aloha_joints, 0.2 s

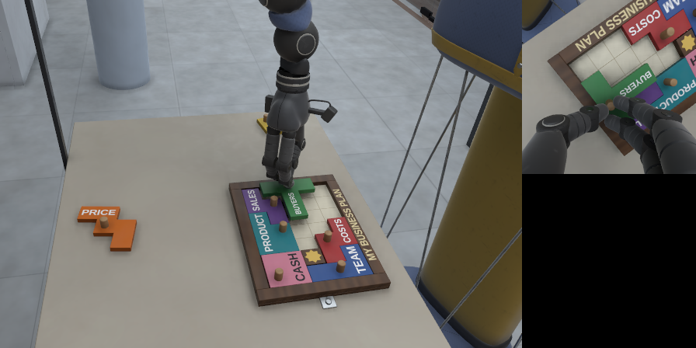R joints 84 40 -107 130 -69 -19 140, 526 -113 54, 5 13 -99, 81 58 12, 0, tips 0 -12 176, 15 15 178, -15 4 175. Torso joints 781. Camera 945 508 620, -40 -69 -61, -88 46 6
[1.474, 0.703, -1.868, 2.277, -1.204, -0.336, 2.451, 0.00, 0.000, -0.012, 0.176, 0.015, 0.015, 0.178, -0.015, 0.004, 0.175, 0.781]

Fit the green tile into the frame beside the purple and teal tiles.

[1.464, 0.705, -1.870, 2.273, -1.196, -0.349, 2.441, 0.00, 0.000, -0.005, 0.173, 0.015, 0.004, 0.174, -0.015, 0.004, 0.176, 0.781]
